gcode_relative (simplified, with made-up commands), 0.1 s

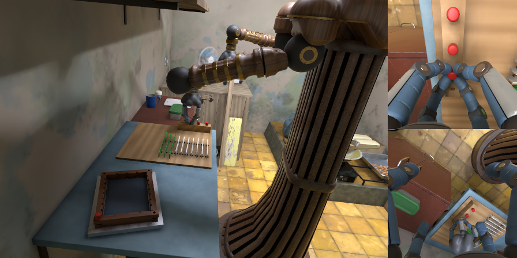R 372 -413 297, 0 0 -100, 0 100 0, 157, tips 0 -89 179, 89 0 179, 0 88 179, -88 0 179. L 534 -178 75, 0 0 -100, -81 59 0, 13, tips 0 15 179, 16 0 179, 0 -17 179, -17 0 179. Base. Camera 262 1150 665, 17 -89 -43, -97 -22 8

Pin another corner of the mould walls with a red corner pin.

T1 G91 G1 X0.0 Y0.0 Z0.0 A0.0 B0.0 C0.0 S157.5
T2 G91 G1 X0.6 Y-0.7 Z7.7 A0.0 B0.0 C0.0 S0.0
T2 M100 (thumb) 0.0 1.0 1.0
T2 M100 (index) 1.1 -0.1 1.2
T2 M100 (middle) 0.0 -1.2 2.0
T2 M100 (ring) -1.3 0.0 1.7
